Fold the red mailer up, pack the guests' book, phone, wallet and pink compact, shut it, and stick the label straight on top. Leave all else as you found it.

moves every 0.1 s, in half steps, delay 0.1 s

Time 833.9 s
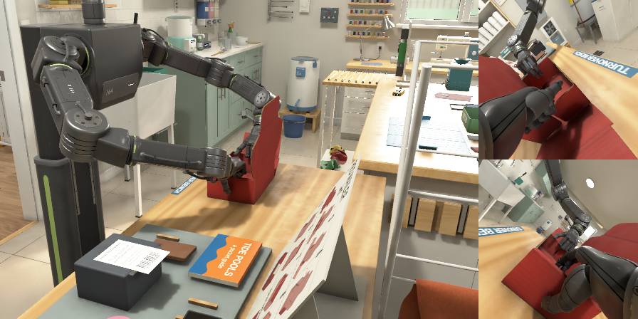C520 R496619533516590540528457586050t512508604i520570605m505570605r492533548l482534549e418568476 L512621582497600499531502595000t554420567i519459559m505458562r490461558l476462551e482564662

Rt500503500i500497500m500497500r499502513l501499501 Lr500500501
R501520508497498508500t500505500i500498500m500498500r500501508 L501524506
R499516504493498510500t501514499i499494500m500494499r500501505l501500499
R499514502484498511500t501508500i500498500m500498500r500501503l500500498
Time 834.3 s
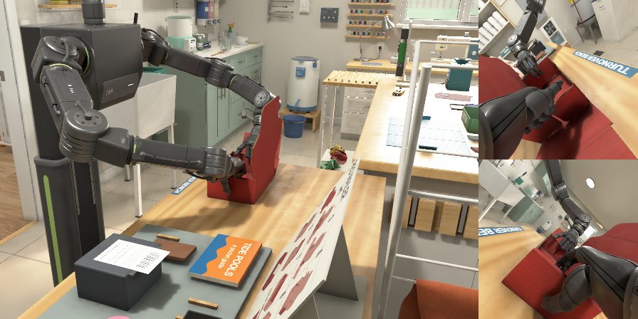C520 R496619533516591539529458586047t512509604i520569605m505569605r492533549l482533550e418568476 L512621582497600499531502595000t554420567i519459559m505458562r490461558l476462551e482564663

R499512502480498513500t501509499i500497499m500497499l500500498 Lr501500501
R498512499476498512500t501509499i500497499m500497499
R498512499476498512500i500497500m500496500e524466501
R498512499473500512500t500507499i500497500m500497500e526464502
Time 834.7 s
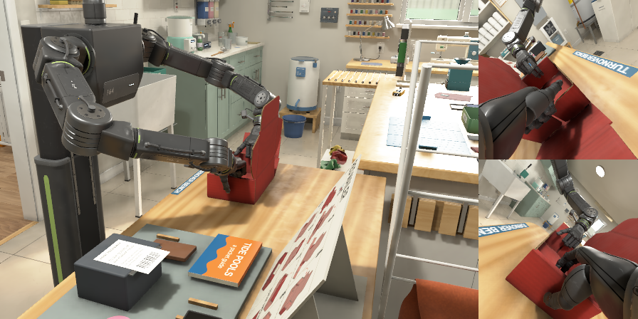C520 R496619532511595528530470590037t513515604i520564605m505564604r492535549l482533548e420564476 L512621582497600499532502595000t554420567i519459559m505458562r490461558l476462551e482564663

R498512499473500512500t500507499i500497500m500497500l501500499 Lr500500501
R498512499473500512500t500508499i500496500m500496500r500500502
R498510499474500511500t500508499i500495500m500496500l500501499
R498510499477500510500t501509498i500495499m500495499r500500502l500501499
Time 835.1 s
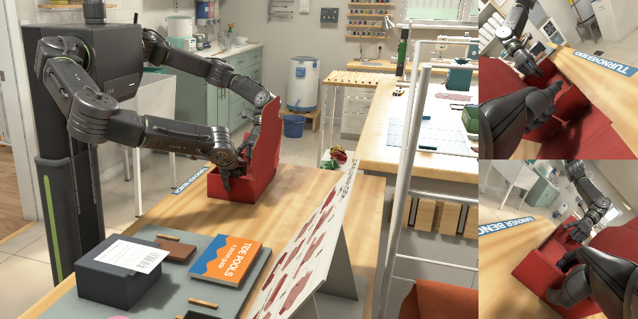C520 R495620531505599510531489594025t513522604i520560605m505559604r492535549l482533547e425556476 L512621582497600499532502595000t554420567i519459559m505458562r490461558l476462551e482564663

R498508499481500508500t501510498i499495499m500495499r500500502l500501499
R500504500t501511497i499495499m500495499r500500502l500500499
R500500500495500504500t501511497i499495499m500495499
R499496502t501512497i500494499m500494499 Li499500502
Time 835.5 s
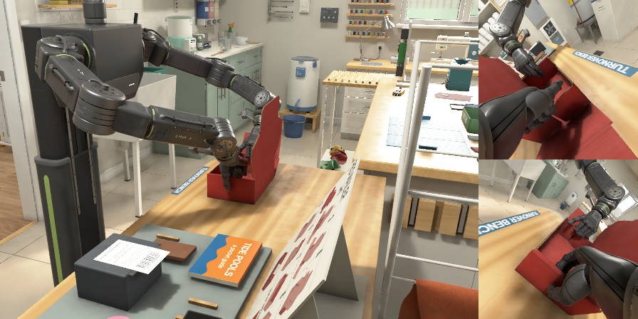C520 R495620530501600501532499595017t513526603i519556604m505556604r492535549l482534546e427553476 L512621582497600499532502595000t554420567i519459559m505458562r490461557l476462551e482564663

R499494502t501514496i500494499m500494498r500500501
Rt501516495i500493499m500493498
R500496503t501517494i499493498m500493498l501500499
Rt502519493i499492498m499492498
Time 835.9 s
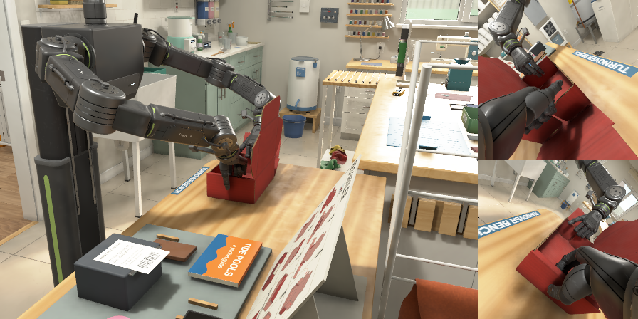C520 R495619530501600500532500595013t513527604i520552604m505552604r492536549l482534546e427552476 L512621582497600499532502595000t554420567i518459560m505458562r490461557l476462551e482564663

Rt502521492i499492497m499492497 Lr500500502
Rt502522491i499491497m500492496r500499500l500501499
Rt503524490i499491497m500491496r499500500 Lr501500502
Rt503525489i499491497
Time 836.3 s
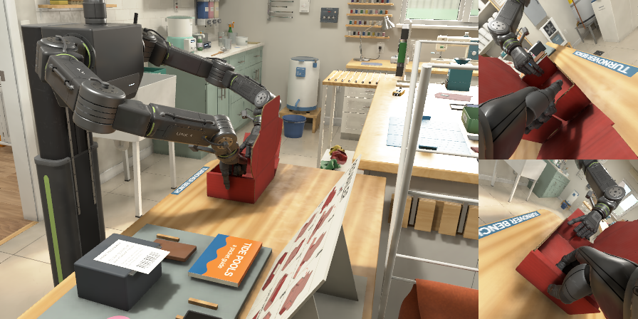C520 R495618530501600500532500595011t513527604i519551604m505551604r492536549l482534545e427552476 L512621582497600499532502595000t554420567i518459560m505458562r489461558l476462551e482564663

R502500501t503527488i499491497m499491496
Rt503527487l500500499
Rt503527487i498491497r501500499 Li500500501
R502502501t503526488i498492497
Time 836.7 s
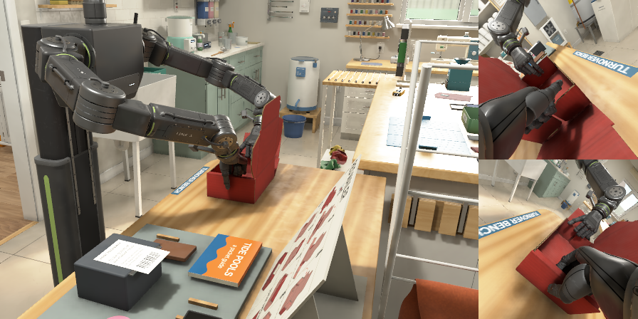C520 R495618530501600500531500595008t513528604i520549604m505549604r491536548l482535544e427552476 L512621582497600499532502595000t554420567i518459560m505458562r490461558l476462551e482564663

R500506500t503524489i499493497m500493497 L500524507
R500510500t502522491i499494498m500494498 Li500500502
R500514497m500495498
R500518497t502521491i499495498
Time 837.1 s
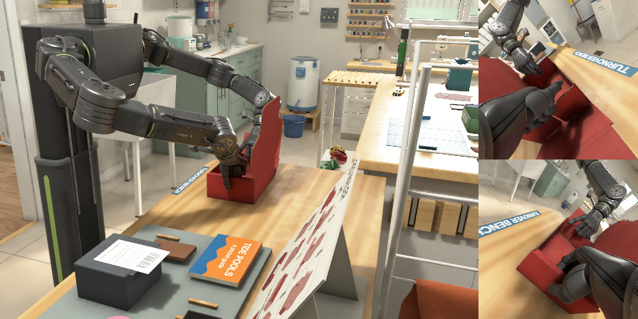C520 R495619530501600500531500595008t513528604i519549604m505549604r492537547l482535543e427553476 L512621582497600499532502595000t554420567i519459559m505458562r490461558l476462551e482564663

R499526494t502520492 Li500500502
R499530494
R499534494t502520492i499494498m500495497l500501499 Lr500500502
R498536493
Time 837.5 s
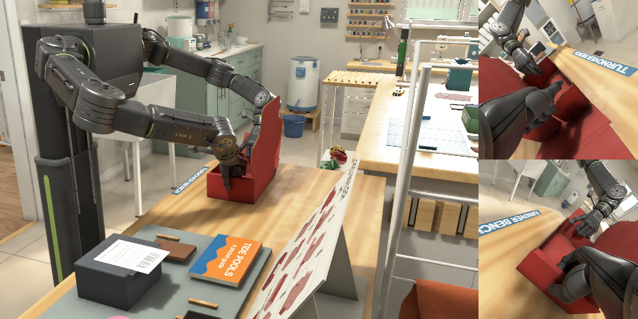C520 R495619530502600499531500595008t513528604i519548604m505548603r492537546l481535543e427553477 L512621583497600499532502595000t554420567i519459559m505458562r490461558l476462551e482564662

R498538493
Rt501520492 Lr500500501
hold
Li500499502
hold
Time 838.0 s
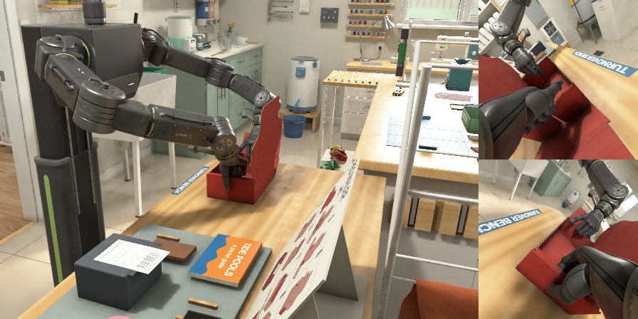C520 R495620530502600498531501595008t514527604i519547604m505547602r492536545l481536542e427553477 L512621583497600499531502595000t554420567i519459559m505458562r490461559l476462551e482564662

hold
R499522494t502524491i499494498m499495498
R500510497t503529486i499491496m499492496e500500500 Lr500501500
R500502500t503530486m499491496e503492500
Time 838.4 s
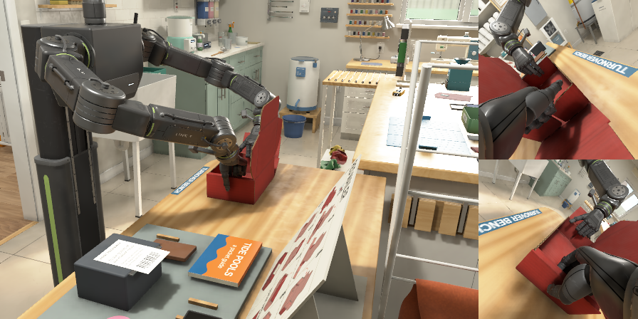C520 R495620530502600498531501595007t514527604i519548604m505547603r492536546l481536542e427553477 L512621583497600499531502595000t554420567i519458559m505458562r490461558l476462551e482564663

R502498501i499490496e503492500
R502496501e498498499 Li499501502r500499501
R502494501
Lr500499502
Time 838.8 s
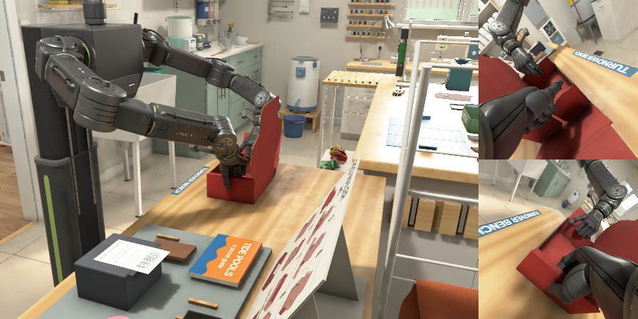C520 R495619530501600499531501595005t513529604i520546604m504546603r492537547l481536542e428552476 L512621582497600499532502595000t554420567i519459560m505458562r489462557l476462551e482564663

R500494503
Li500500501
R502498501
Rt504529485
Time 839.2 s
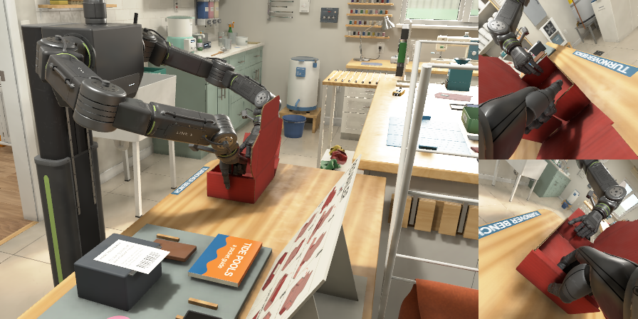C520 R495618530501600499531501595004t513529604i520546603m504546603r492537547l481536542e427551476 L512621582497600499532502595000t554420567i519459560m505458562r489461557l476462551e481564663

hold
Li500499501
Rt504527487i498493497 Lr501500502
R502504501t503525488i498494497m500495497
R502508501t503523490i499495498
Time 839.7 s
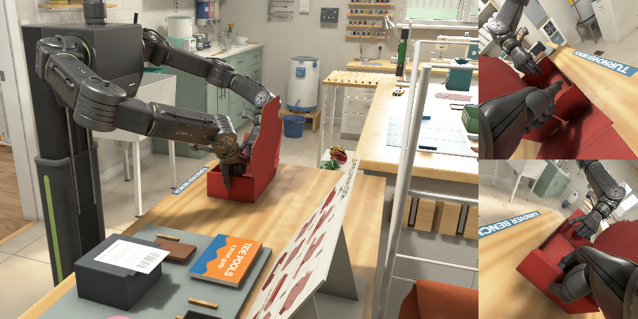C520 R495618530501600499531501595004t513529604i519546603m504546603r492537547l481536542e427552476 L512621582497600499532502595000t554420567i519459559m505458562r490461558l476462551e481564663

R500512500t503522491i499496498m500496498 Lr501501502
R500516500t503521491 Li500500502
R500520497t502520491m500497498
R501526496t502520492i500497499
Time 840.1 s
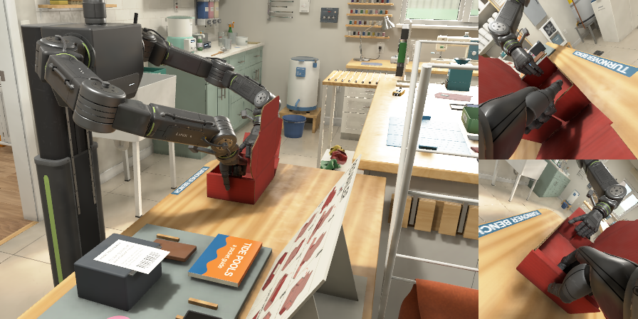C520 R495619530501600499531500595005t513529604i518546603m504546603r492537547l481536542e427552476 L512621582498600499532502595000t554420567i519458559m505458562r490462558l476462551e481564663

R499530494
R499534494t502519493
R499536494
R499536494 Li499500502
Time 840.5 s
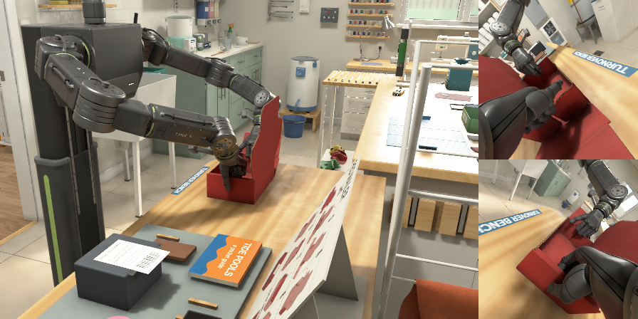C520 R495620530502600499531501595005t514528604i519546603m504546602r492537546l481536542e427553477 L512621583497600499532502595000t554420567i519458559m505458562r490462558l476462551e482564662

Lr500499501
Rm500498499
R498536493 L499526502
hold
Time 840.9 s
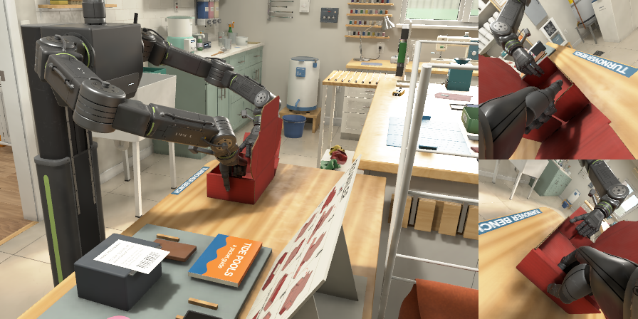C520 R495620530502600498531501595005t514528604i519545603m504545602r492537546l481536542e428553477 L512621583497600499531502595000t554420567i519459559m505458562r490461558l476462551e482564662

Lr500500501
hold
hold
R499520494t500510497i500499500m500499500
